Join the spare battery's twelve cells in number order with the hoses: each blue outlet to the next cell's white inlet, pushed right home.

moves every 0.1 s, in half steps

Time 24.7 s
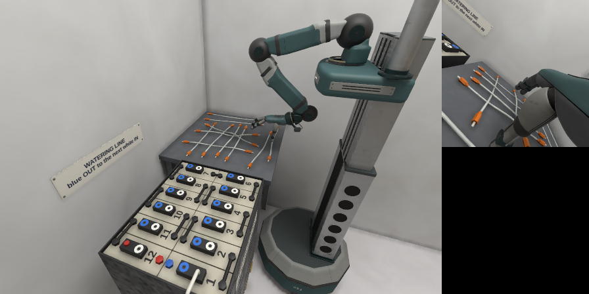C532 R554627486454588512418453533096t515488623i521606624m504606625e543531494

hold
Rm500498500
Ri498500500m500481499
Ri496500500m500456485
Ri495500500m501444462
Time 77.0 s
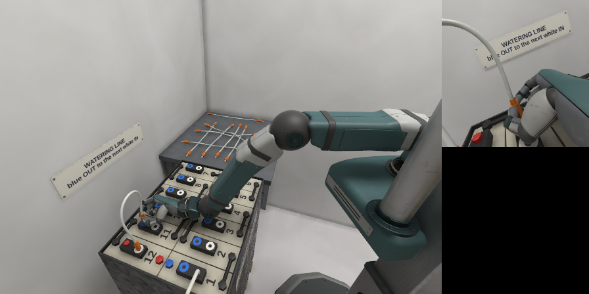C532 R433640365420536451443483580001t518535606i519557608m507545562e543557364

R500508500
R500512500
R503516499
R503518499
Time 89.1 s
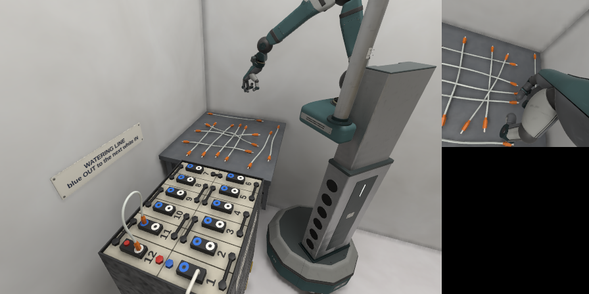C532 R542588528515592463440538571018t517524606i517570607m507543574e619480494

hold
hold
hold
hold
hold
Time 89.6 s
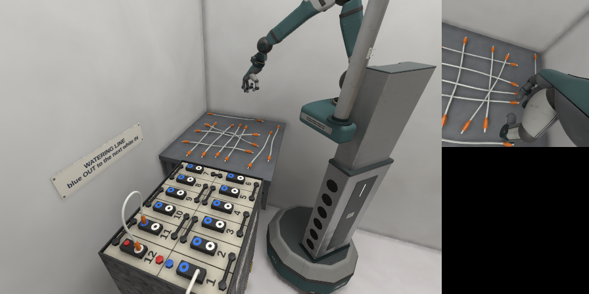C532 R542588528515592463440538571018t517524606i517570607m507543574e619480494

R501516482501498503500t500502500i500498500
R499534461502496508500t501510497i502491497m500500498
R499554436504494514500t500504499i500496499m500500499
R498564419504492518500t501512496i502489496m500500497
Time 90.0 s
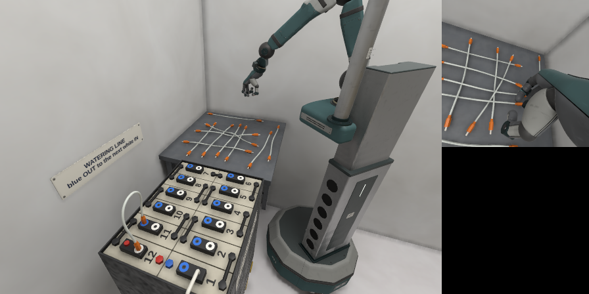C532 R542594521511593465436533569009t517530605i518564606m507544573e619480492

R499572410503490520500t500496502i499503502m500500501
R498574408503490520500
R497572405500490521500
R497572405499488522500
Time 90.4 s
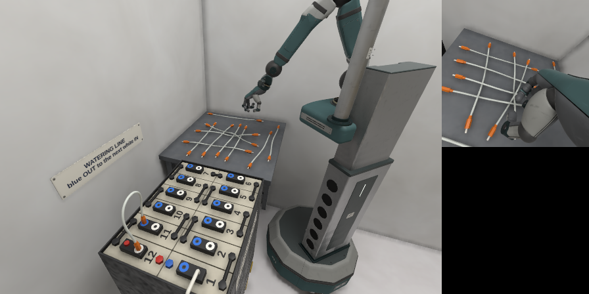C532 R541609503500594467428523565013t517527606i517567607m507543574e613481489

R497572405497488521500
R497574405497488521500
R497576405496486520500
R498578408493486521500
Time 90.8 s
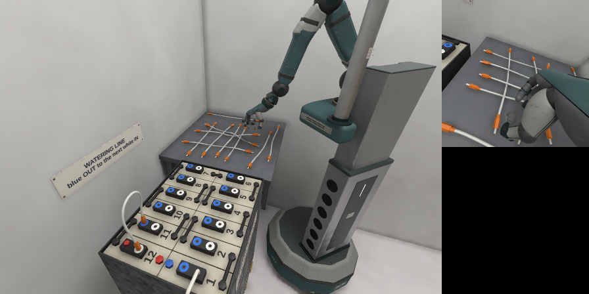C532 R540624484490593465419512558014t518526607i517567608m507543574e598489485

R497580410493488521500
R498580415491488520500
R499576427492490519500
R499568443491492516500
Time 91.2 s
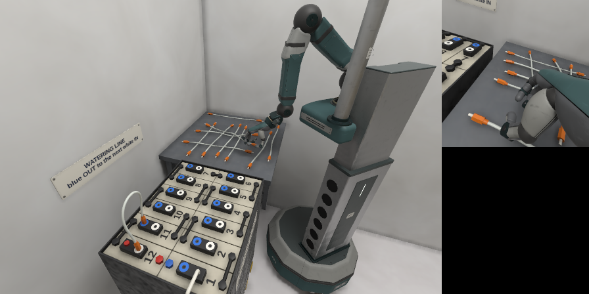C532 R539639468480589460413503550014t518526607i517567608m507543574e580505478

R498554465493496512500
R501538482
R501520494498500504500
hold
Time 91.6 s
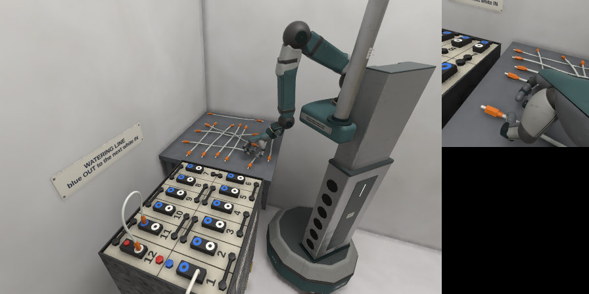C532 R539648463476587457413500548014t517526607i517567608m507543574e572516474

hold
hold
R492506485500496500500
R485512469500492500500
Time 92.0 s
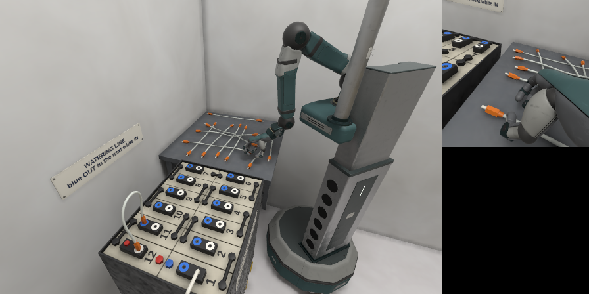C532 R538648462476587456412500548014t517526607i517567608m507543574e572516473

R481522460500490500500
R483526461500492500500
R488530471500494500500
R493530483500496500500
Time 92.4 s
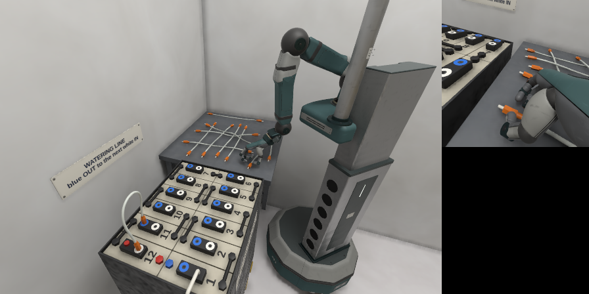C532 R535653454479587455409500542014t517526607i517567608m507543574e570521468

R498526492
R499518497
hold
hold
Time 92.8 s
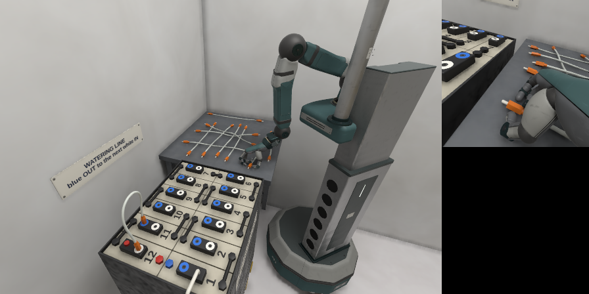C532 R535657453479587455409500541014t518526607i517567608m507544573e568525467

Rm499500502
hold
Rt500505500i501495500
Rm500500501
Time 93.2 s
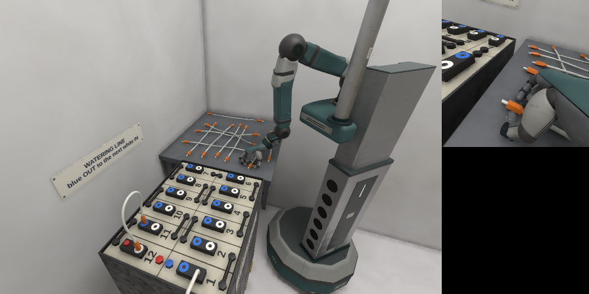C532 R535657453479587455409500541013t518527607i517567608m506543573e568525467

hold
Ri500495500
Rt499497500i500495500
Ri500495500
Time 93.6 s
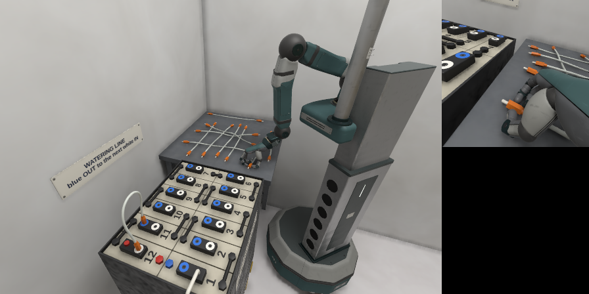C532 R535657453479587455409500541007t518530607i518560608m506543573e568525467

Ri501495500
Ri501495500
Rt501505499i501496498
Rt501515494i502488492m500500498
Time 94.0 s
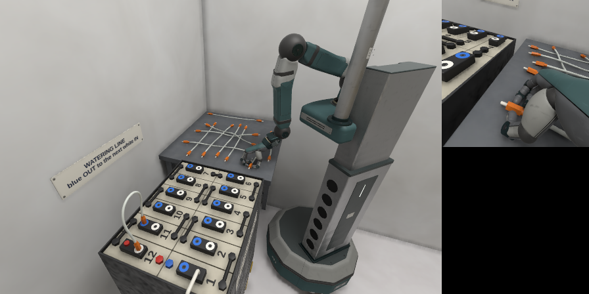C532 R535657453479587455409500541007t517528606i519556608m506543573e568525467

Rt503525487i504481484m500500497
Rt503525485i504479483
Rt503526484i503476481m500500497
R500496500m500500497
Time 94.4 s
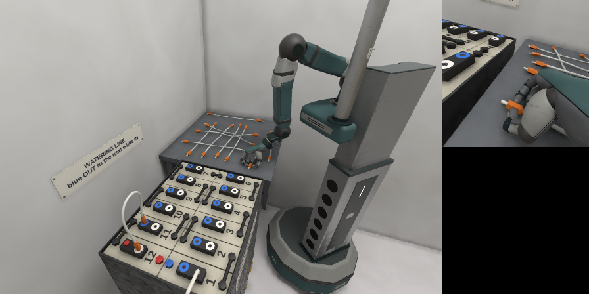C532 R535657453479587455409500541002t518533606i519556607m506543570e568525467

R500490500m500500497
R500486500m500500497
R500484500t503521485i505478483m500500497
R500488500t502518488i504480486m500500497
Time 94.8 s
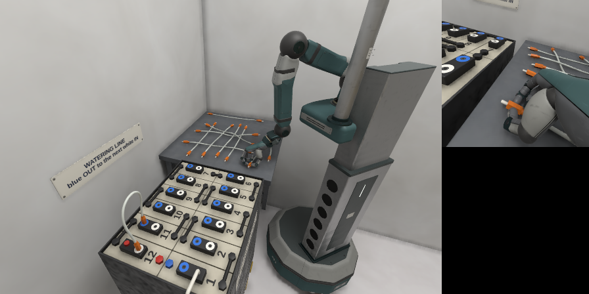C532 R535655454479587455409500541002t518534607i519557608m506544566e569523468

Rt502513491i504484489m500500497
Rt501510494i503486492m500500497
Rt501510493m500501498
hold
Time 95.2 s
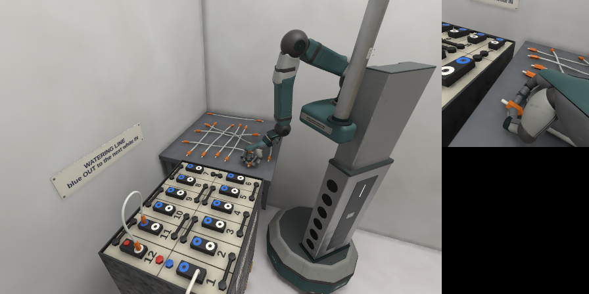C532 R535654454479587455409500542002t518534607i518557609m506544563e570522468

hold
hold
hold
R501498498
